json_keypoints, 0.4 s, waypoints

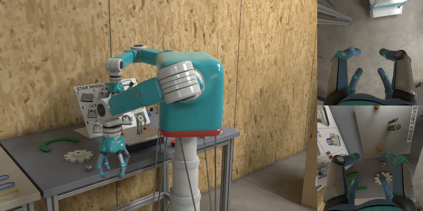R 331 -272 1044, 0 0 -100, 30 95 0, 66, tips 0 -40 123, 39 0 123, 0 39 123, -39 0 123. L 280 401 1003, -1 0 -100, -79 -62 1, 59, tips 0 37 123, 37 0 123, 0 -36 123, -36 0 123. Base. Camera 162 1430 1494, -3 -97 -25, -100 3 0
{"right": {"points": [330.3, -271.1, 1163.8, 317.6, -312.5, 1044.0, 343.6, -230.8, 1043.6], "thumb": [0.0, -39.9, 123.1], "index": [39.3, 0.0, 123.4], "middle": [0.0, 39.3, 123.4], "ring": [-39.3, 0.0, 123.4]}, "left": {"points": [281.4, 401.3, 1122.8, 249.1, 377.0, 1003.1, 311.7, 425.9, 1002.6], "thumb": [0.0, 36.5, 123.0], "index": [36.6, 0.0, 122.9], "middle": [0.0, -36.3, 122.7], "ring": [-36.3, 0.0, 122.9]}, "base": [0.0, 0.0, 0.000]}

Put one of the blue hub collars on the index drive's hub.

{"right": {"points": [328.2, -272.2, 1163.5, 315.5, -313.7, 1043.6, 341.5, -231.7, 1043.4], "thumb": [0.0, -40.6, 123.3], "index": [39.6, 0.0, 123.4], "middle": [0.0, 39.6, 123.4], "ring": [-39.6, 0.0, 123.4]}, "left": {"points": [281.1, 401.2, 1123.2, 248.8, 376.9, 1003.5, 311.0, 425.6, 1002.9], "thumb": [0.0, 36.4, 122.8], "index": [37.1, 0.0, 122.7], "middle": [0.0, -36.4, 122.7], "ring": [-36.4, 0.0, 122.8]}, "base": [-5.0, 7.7, -0.187]}
